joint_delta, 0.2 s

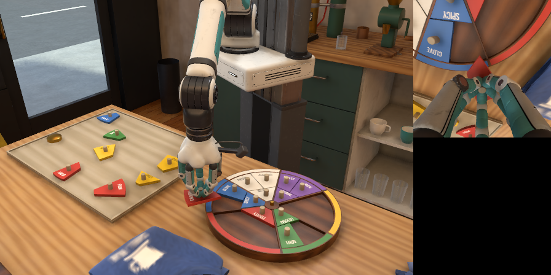R joints -50 50 79 -1 51 55, 471 488 83, 0 -1 -100, 100 -8 1, 7, tips 0 -11 147, 10 -3 147, 7 10 147, -8 10 147, -11 -4 146. Torso joints 758. Base. Camera 803 1179 637, -40 -79 -47, -88 47 -3

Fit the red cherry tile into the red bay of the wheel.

R457528456504516486493t500514492i481506488m489484488r512485489l517505489
